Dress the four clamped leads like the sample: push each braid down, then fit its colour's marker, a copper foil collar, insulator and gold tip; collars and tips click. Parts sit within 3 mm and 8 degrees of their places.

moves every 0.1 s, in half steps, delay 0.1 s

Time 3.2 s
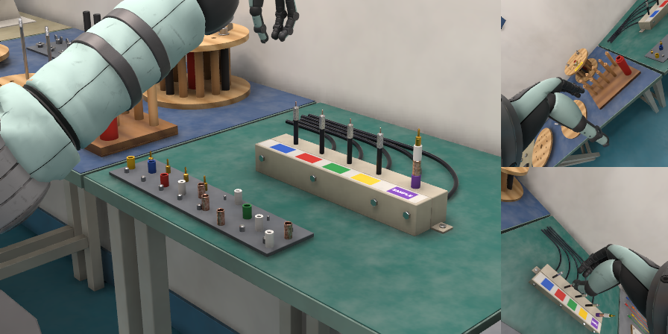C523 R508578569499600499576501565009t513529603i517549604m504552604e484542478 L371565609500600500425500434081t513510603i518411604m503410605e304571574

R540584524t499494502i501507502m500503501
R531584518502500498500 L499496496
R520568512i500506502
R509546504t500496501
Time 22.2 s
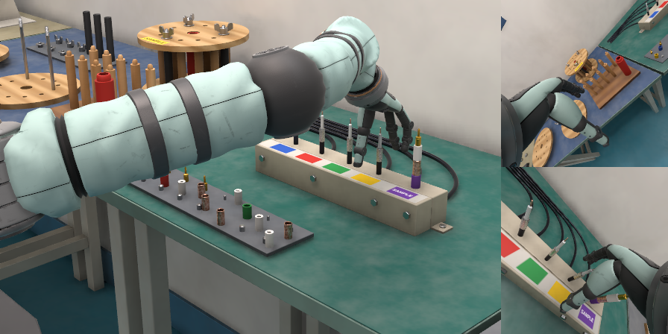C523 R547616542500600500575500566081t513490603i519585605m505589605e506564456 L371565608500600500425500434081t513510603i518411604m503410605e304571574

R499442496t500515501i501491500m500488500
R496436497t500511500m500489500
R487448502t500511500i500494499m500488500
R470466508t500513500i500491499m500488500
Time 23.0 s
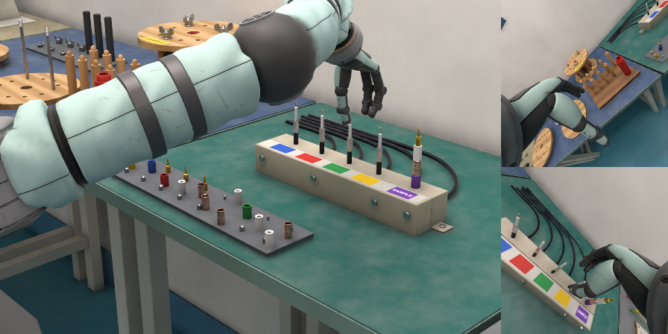C523 R535601546500600500575500566034t513518605i520565606m505563606e503555457 L371565608500600500425500434081t513510603i518411604m503410605e304571574

R402504531500498502500t500503500i500494500m500496500
R404506530500496502500t500503499i500498499m500498499
R406508530t501507498i499496499m500496498
R406510530500498500500t500501500i500498500m500499500e479506545
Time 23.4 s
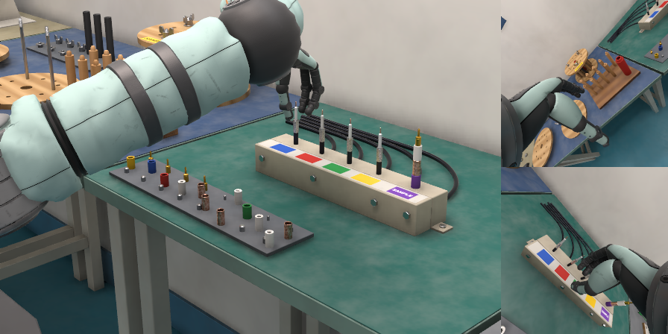C523 R513602554500600500573500568021t513523605i520557606m505556606e500552463 L371565608500600500425500434081t513510603i518411604m503410605e304571574

R406512530500496500500t500504499i500497500m500497500e476508548
R404516530t500507498i500496499m500496499
R404518530502496500500t500498500i500501500m500501500
R406520530t500496501i500502500
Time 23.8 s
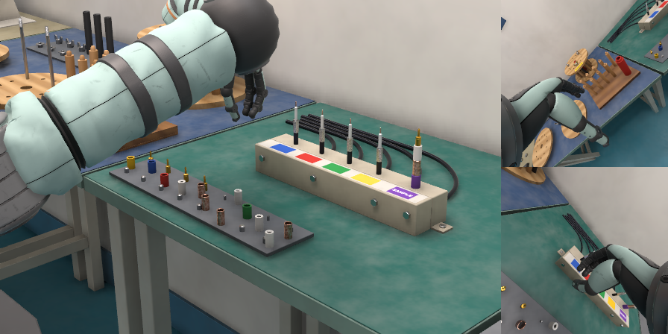C523 R492605561500600500572500569013t513528603i520553605m505553605e494551473 L371565608500600500425500434081t513510603i518411604m503410605e304571574

R408524531
R410530531500496502500
R413536527
R420542525502498500500
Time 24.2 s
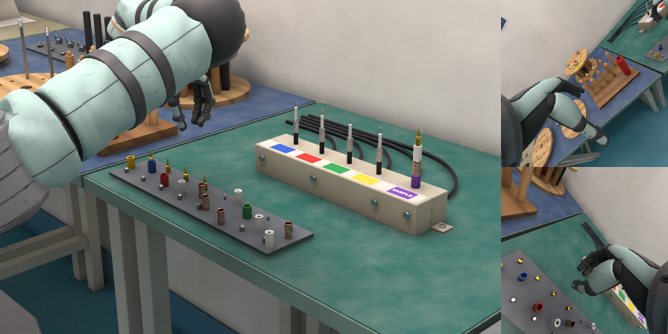C523 R471612569500600500570500571018t513524604i520555605m505555605e485553484 L371565608500600500425500434081t513510603i518411604m503410605e304571574

R437542520
R459536512
R477524504
R492508498
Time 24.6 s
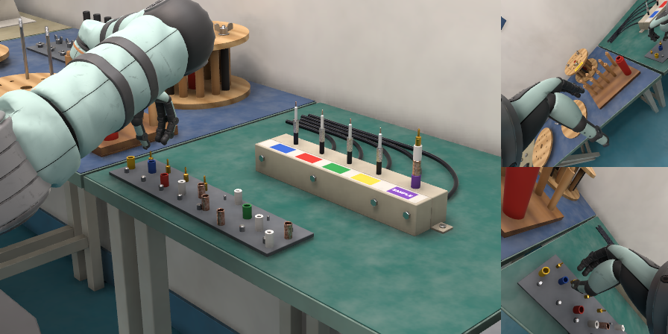C523 R457621574500600500570500572019t513524604i520555605m505555605e476558493 L371565608500600500425500434081t513510603i518411604m503410605e304571574

hold
hold
hold
hold
hold
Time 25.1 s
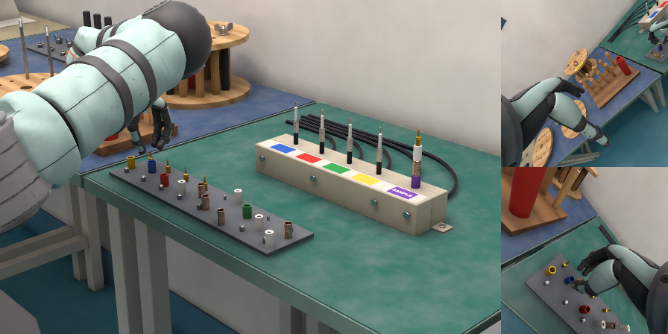C523 R456623574500600500570500572019t513524604i520555605m505555605e476559493 L371565608500600500425500434081t513510603i518411604m503410605e304571574

R500514500
R500530500
R500530498
R500522498
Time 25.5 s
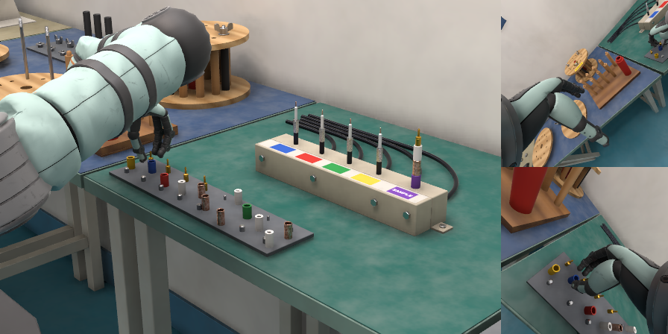C523 R456627575500600500570500572019t513524604i520555605m505555605e475561494 L371565608500600500425500434081t513510603i518411604m503410605e304571574

R500510498
hold
hold
Rt500503500i500499500m500498500
Rt500505500i500496500m500496500
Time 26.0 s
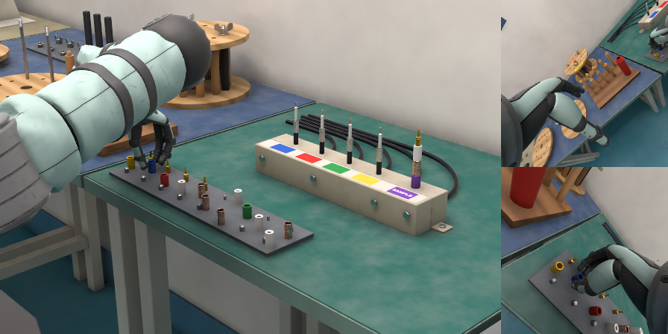C523 R456630575500600500570500572019t513524604i520555605m505555605e475563495 L371565608500600500425500434081t513510603i518411604m503410605e304571574

Rm500496500
Rt500504500i500496500m500496500
Rt500504500i500496500m500496500
Rt500504500i500496500m500495500
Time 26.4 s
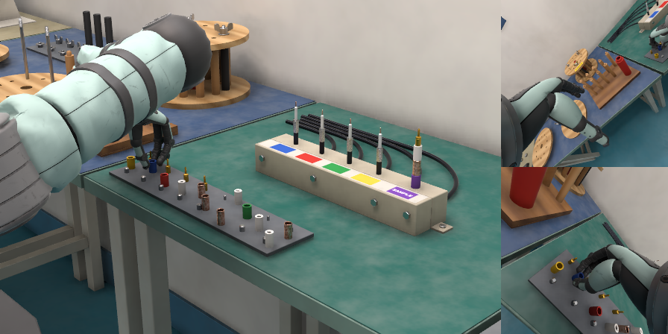C523 R456630575500600500570500572010t513529604i520551605m505551605e475563495 L371565608500600500425500434081t513510603i518411604m503410605e304571574

Rt500499500i500496500m501500500
Rt500502499i499500500m500499499
Rt500507497i499499499m500498498
Rt501509497
